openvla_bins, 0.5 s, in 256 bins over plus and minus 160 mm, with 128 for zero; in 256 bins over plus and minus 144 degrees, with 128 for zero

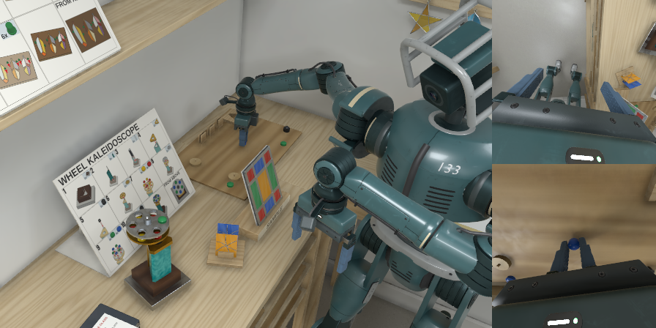R -9 -83 1969, -6 80 59, 25 -56 79, 21. L 148 174 1137, -6 80 59, -69 -46 55, 110. Base. Camera 1145, 6 -80 -60

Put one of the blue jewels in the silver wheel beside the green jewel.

115 94 51 128 128 128 35 128 128 128 128 128 128 255 128 128 128
